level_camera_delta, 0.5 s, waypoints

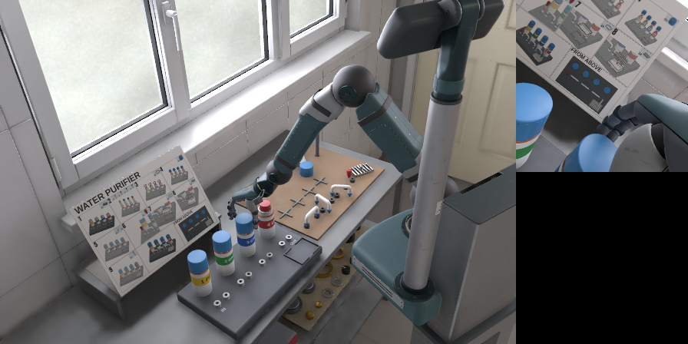R -109 1001 1180, -10 99 -12, -79 0 62, 73, tips 12 2 124, 22 90 126, 4 90 125. Base. Camera 1166, -4 57 82, 100 6 0

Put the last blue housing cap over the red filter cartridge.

R510480515500499500497t503503500i499499500m500500500 B500500500
